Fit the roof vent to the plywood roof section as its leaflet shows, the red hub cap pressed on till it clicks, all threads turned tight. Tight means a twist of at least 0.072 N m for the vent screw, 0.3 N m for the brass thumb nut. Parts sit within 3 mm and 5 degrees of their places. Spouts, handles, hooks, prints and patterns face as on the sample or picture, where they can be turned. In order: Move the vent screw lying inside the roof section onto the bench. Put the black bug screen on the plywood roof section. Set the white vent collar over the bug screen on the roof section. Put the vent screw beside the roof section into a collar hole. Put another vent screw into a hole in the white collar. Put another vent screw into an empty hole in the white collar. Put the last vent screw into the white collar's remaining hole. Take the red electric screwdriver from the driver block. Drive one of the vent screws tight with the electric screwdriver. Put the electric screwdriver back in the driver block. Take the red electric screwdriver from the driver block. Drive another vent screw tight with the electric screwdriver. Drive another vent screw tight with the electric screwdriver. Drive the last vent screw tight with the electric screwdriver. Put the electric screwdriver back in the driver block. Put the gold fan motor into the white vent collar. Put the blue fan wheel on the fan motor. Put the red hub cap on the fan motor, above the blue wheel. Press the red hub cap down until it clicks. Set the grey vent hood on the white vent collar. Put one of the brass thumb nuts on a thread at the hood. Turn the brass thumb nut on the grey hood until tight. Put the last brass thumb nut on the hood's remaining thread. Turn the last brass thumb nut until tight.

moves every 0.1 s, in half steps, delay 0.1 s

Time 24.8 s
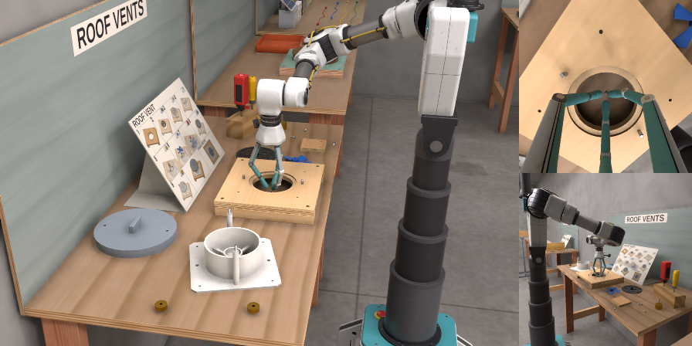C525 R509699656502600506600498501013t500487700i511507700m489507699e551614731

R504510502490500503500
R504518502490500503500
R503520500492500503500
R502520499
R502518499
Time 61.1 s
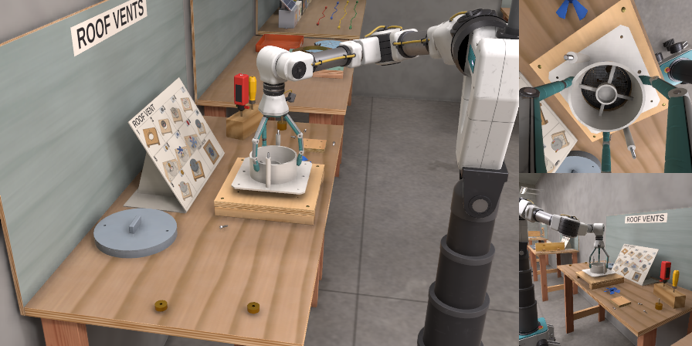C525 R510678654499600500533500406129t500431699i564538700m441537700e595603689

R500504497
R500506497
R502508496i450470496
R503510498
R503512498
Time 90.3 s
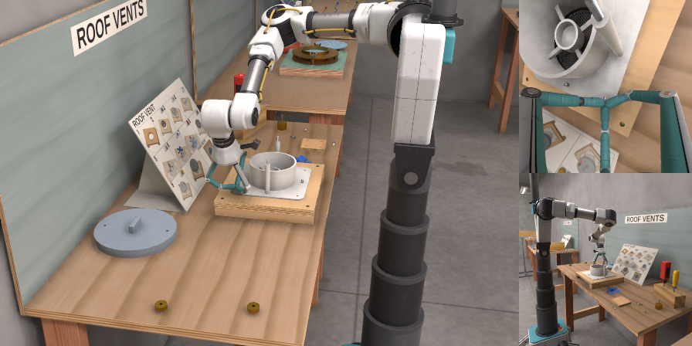C525 R485696637515593533461536415001t500491667i505502665m495502666e516587683

hold
hold
hold
hold
hold
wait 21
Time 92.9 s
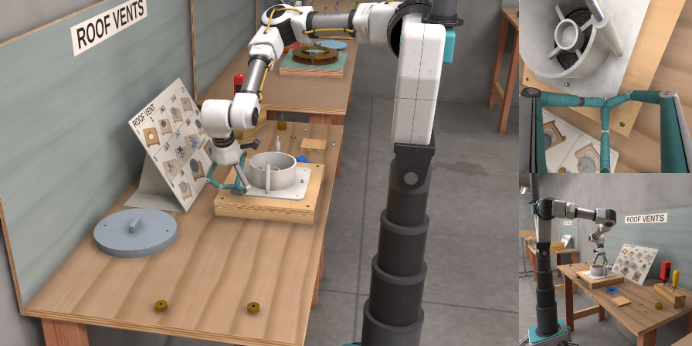C525 R485696637515593533461536415000t500492667i505502665m495502666e516587683

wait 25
R501500492
R500500487500502500500t500502499i500501500m500501500
R500498487t500499500i503502502m497503501
R502496489t500497500i506504502m495504501
R502496493t500497500m495503502
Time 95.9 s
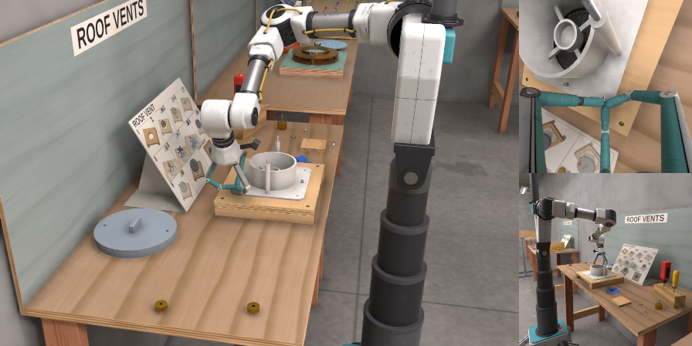C525 R485696636516593532461536415005t500489668i507504666m493504666e516587683

hold
hold
R502496499
hold
hold
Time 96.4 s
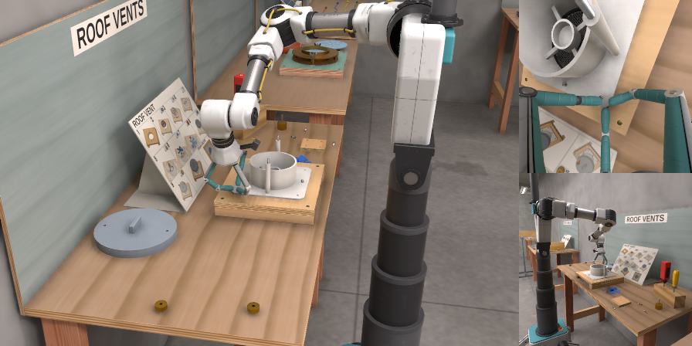C525 R485696636516593532461536415013t500487668i511506667m489506668e516587683

hold
R500480497t500498500i503501500m497502500
R500458497498500501500t500497500i503502500
R505424506494504505500
R513402528489512508500
R528408571488530514500e575444608
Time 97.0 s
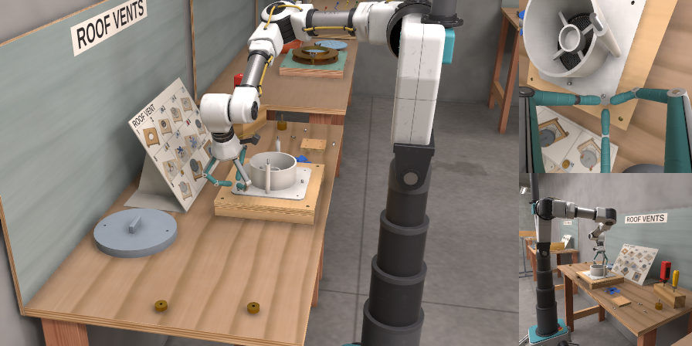C525 R485691636515594531460535415019t500484668i514508667m486508668e517584685

R543428615489550516500
R554448644491564519500
R559458658493570518500e654476637
R563462660493572518500e669484624
R563466660493572518500e676488606
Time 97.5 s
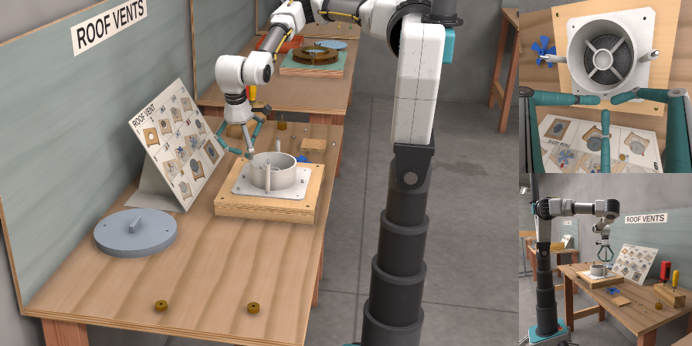C525 R493676661512598518428521434020t500484668i514508667m486508668e545574715

R563472660493572518500e685496592
R562480661495572516500e682504574
R565492661496572515500e676510556
R563502662497574512500
R562514661497574512500
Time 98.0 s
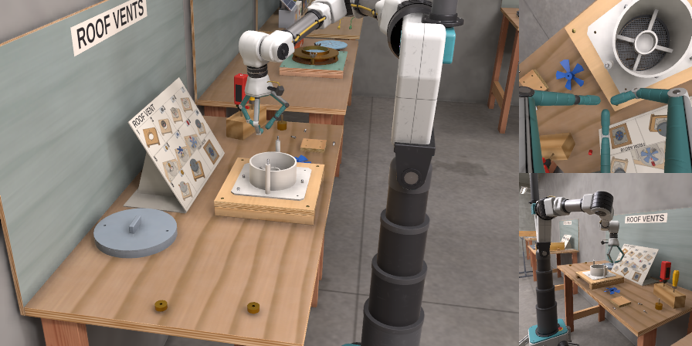C525 R505672693507599509403509477020t500484668i514508667m486508668e581575730

R562526661498574511500
R562538658497572510500
R561546656499570508500
R560554652499568506500
R559560650499568506500
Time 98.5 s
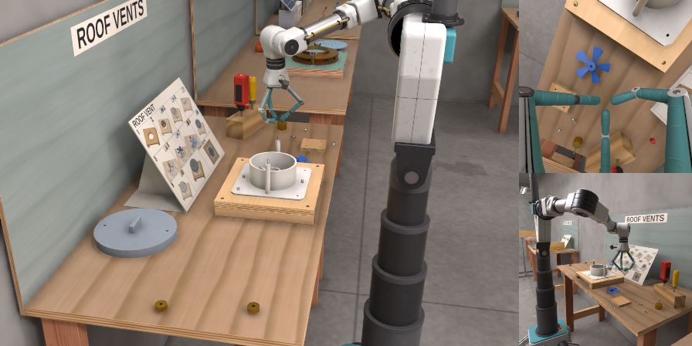C525 R516678722503600503403502523020t500484668i514508667m486508668e601578732

R558564649498568504500
R557566647499568506500
R552562638501562504500
R549554623501556504500
R539540596500544503500
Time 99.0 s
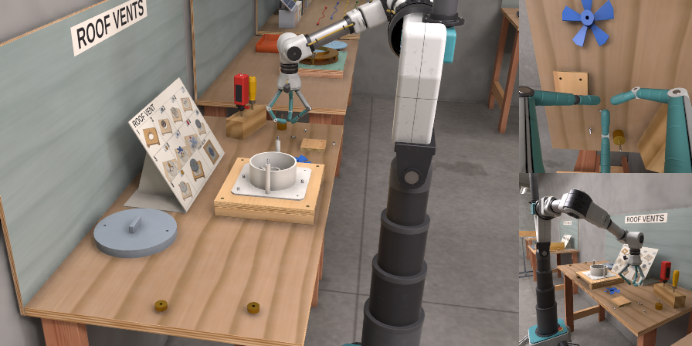C525 R527691752501600500424501565020t500484668i514508667m486508668e608580731

R527528567500532503500
R516514538501518502500
hold
hold
hold
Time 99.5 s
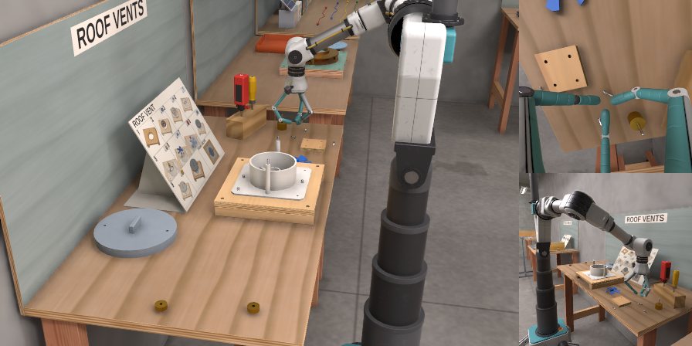C525 R532698767500600500440500580020t500484668i514508667m486508668e606581731

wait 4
R502496496
hold
hold
R502518496
R502540493
R502560493
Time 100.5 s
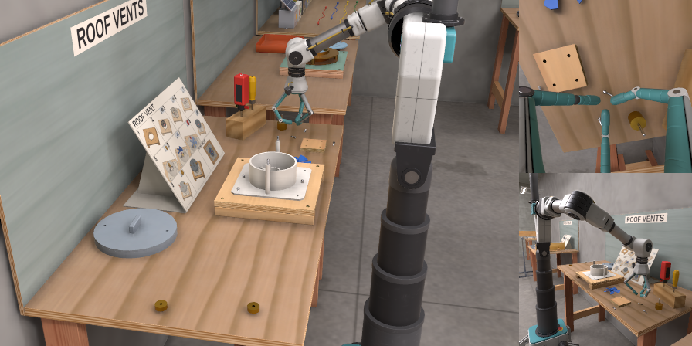C525 R532699767500600500440500580020t500484668i514508667m486508668e606581731

R504568495
R501558494
R502544496
R502524496
hold
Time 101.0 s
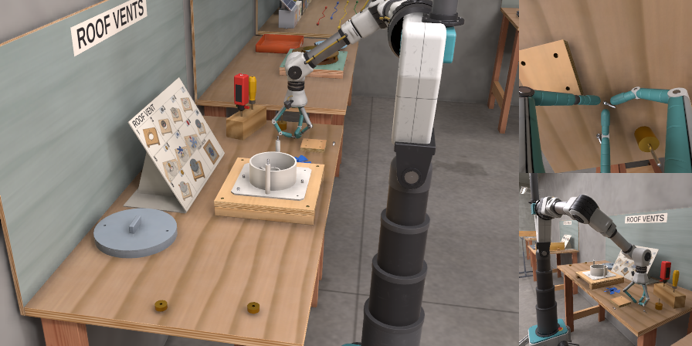C525 R532712766500600500440500580020t500484668i514508667m486508668e600584731

hold
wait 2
Rt500505500i496497500m505497500
hold
Rt500505500i496497500m505497500
Rt500505500i496498500m505497500
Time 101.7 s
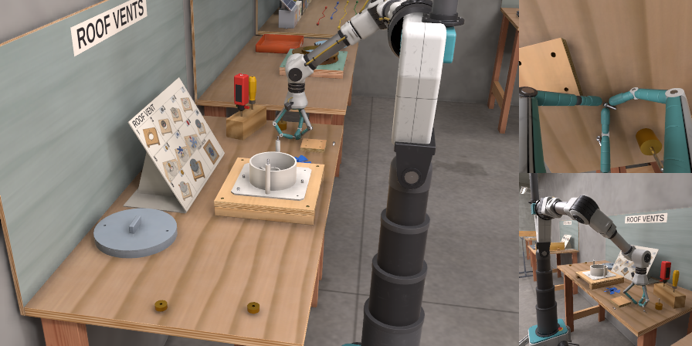C525 R533712766500600500440500580010t500488668i511506667m490506668e600584731

Rt500505500i496498500m505497500
Rt500505500i496498500m505497500
Rt500501499i499499499m502499498
R500500497t500503497i496497497m504497496
Rt500506495i493496495m507496494
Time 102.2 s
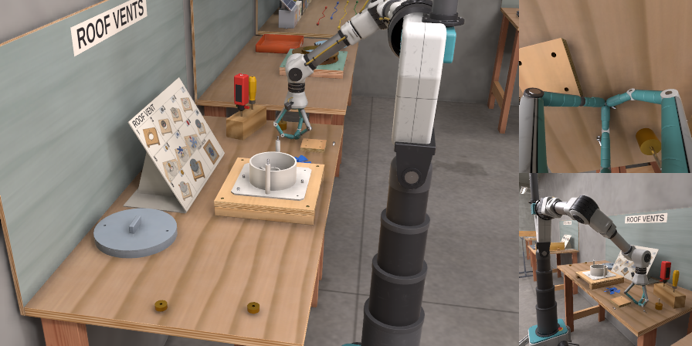C525 R533712766500600500440500580003t500492668i508504668m494504668e600584731

hold
R502498496
R502500496
hold
R503502498
hold
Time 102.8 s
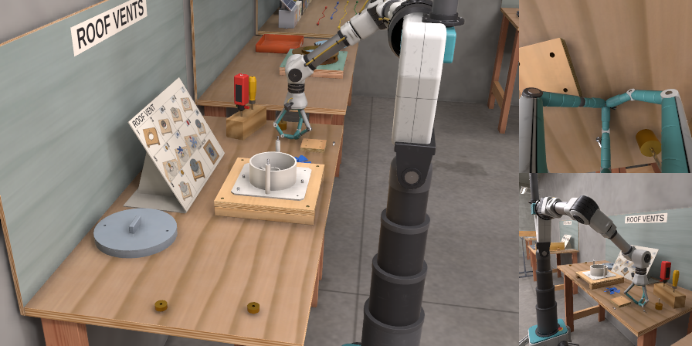C525 R532713766500600500440500580002t500493666i507504666m495504667e599584731

R503500498
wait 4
Rt500502499i497498499m503497499
Rt500500499i499500500m501500500
Rt500499500i501500500m499500500
Rt500499500i501501500m499501500
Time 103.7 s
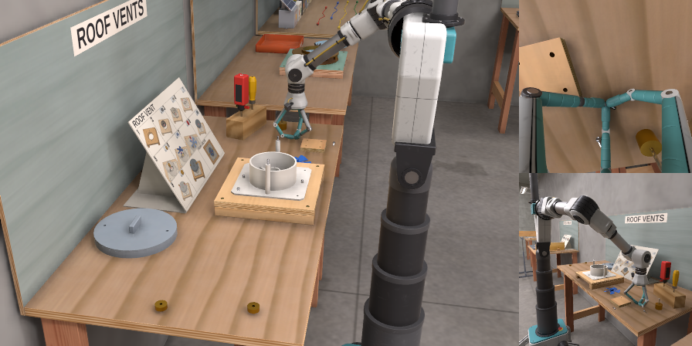C525 R532713766500600500440500580004t500492666i508505666m494505667e599584731

Rt500498500i502501500m498501500
Rt500497500i503501500m497501500
Rt500494501i505502500m494503500
Rt500493502i504502501m493503501
R502498496t500494502
Rt500495503m496501501
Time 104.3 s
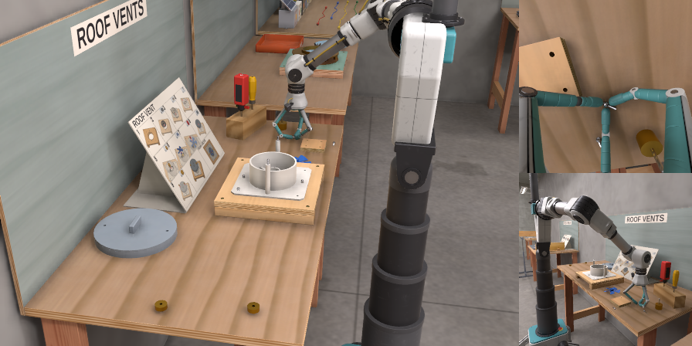C525 R532713766500600500440500580014t500487666i513507667m488507667e599585731

Rt500497502i500500501m499500501
Rt500500501i498499499m502499499
Rt500503498i495497497m506497497
Rt500505497i493496496m508496496
Rt500499502i502501502m499500502
